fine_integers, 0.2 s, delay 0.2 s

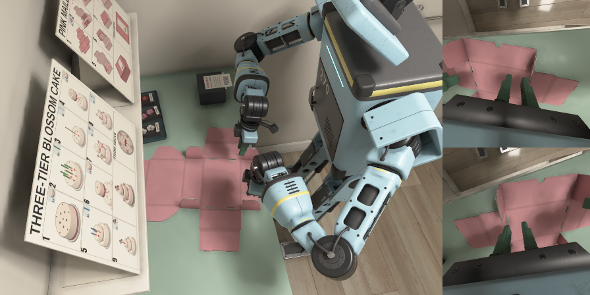R 350 11 99, 19 12 -97, 1 99 12, 23. L 342 172 99, 16 -16 -97, 25 96 -12, 20. Base. Camera 492 732 1184, -5 -56 -83, -99 10 0
35029,1109,9907,303,29461,1833,2318,34225,17168,9912,3531,29292,-2126,2031,0,0,0

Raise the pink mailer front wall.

42044,-839,9946,-4308,29466,1490,7978,33403,15915,9916,8140,28805,-1740,4000,6,-1,0
